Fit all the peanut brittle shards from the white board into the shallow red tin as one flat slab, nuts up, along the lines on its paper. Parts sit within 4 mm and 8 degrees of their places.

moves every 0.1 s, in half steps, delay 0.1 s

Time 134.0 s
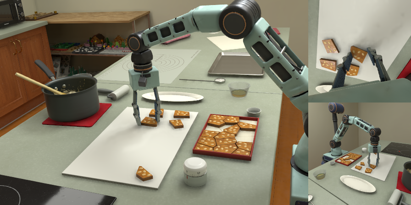C523 R485633529500600500403500474057e555542480

R500484500
R504470499
R527470489
R554478479
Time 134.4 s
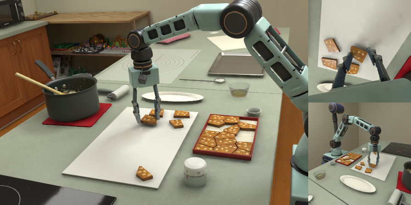C523 R486629528500600500403500474057e558540479

R582484470500498500500
R600488464
R609494458500498498500
R610496456500498498500
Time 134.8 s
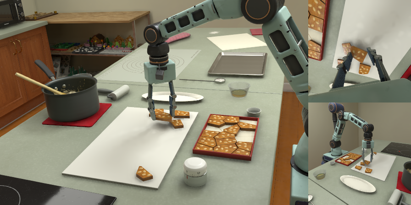C523 R501626523499600501404499473057e571531474

R611500458498498498500
R609504460498498498500
R598508463498498498500
R582508468
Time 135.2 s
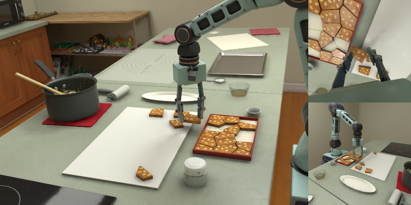C523 R528627512499600501404499471057e598522466

R560510478
R538510485
R518510494
R506506499
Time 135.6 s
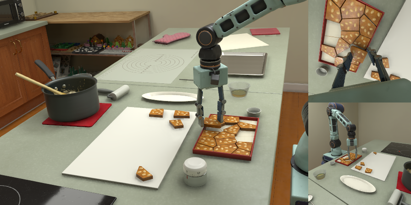C523 R540629508499600500404500471057e606522463

R500504500
R500502500500498500500
hold
hold
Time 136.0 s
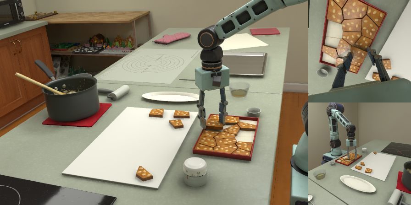C523 R540630508500600500404500471057e606522463

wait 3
R498500500
R498504500
R498510500
R500512500
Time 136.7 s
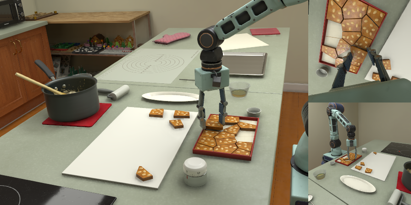C523 R540630508500600500404500470057e605522464

R500508500
R500504500
hold
hold
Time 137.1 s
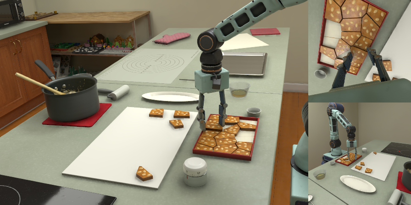C523 R540632508500600500404500470057e604522464

hold
R500500500500502500510
R500500500500502500508
hold
hold
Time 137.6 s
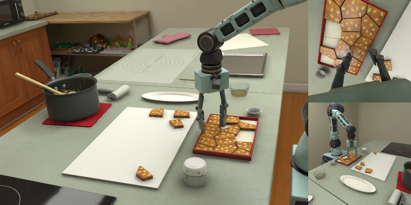C523 R540632508500600500404500471067e604522464

R502494500
R502480500
R490472510500492500504
R467474530500480500500
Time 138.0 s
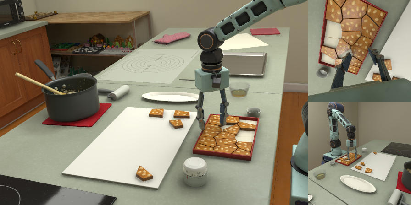C523 R540629508499600500404500470065e605522464

R444480552500468498500
R424484568500456500500
R414488578500450500500
R409490583500446500500
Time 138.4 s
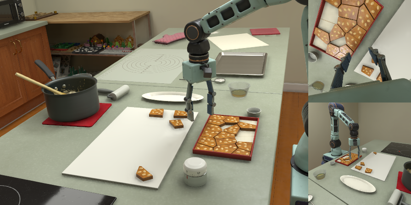C523 R526625520500600500416500446069e588525470

R409494583502446500500
R412500580502448502500
R414502576502450502500
R424506568502454502500
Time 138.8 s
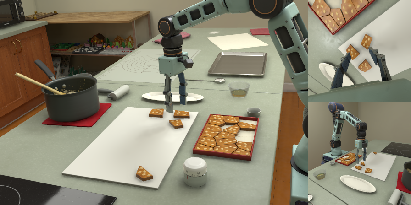C523 R509623536501600500440501420069e572532479

R442508553502464502500
R462510537502478502500
R475510521502486502500
R490510508
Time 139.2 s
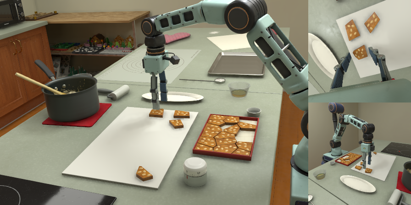C523 R495626548500600500465500406069e559543490

hold
hold
hold
hold
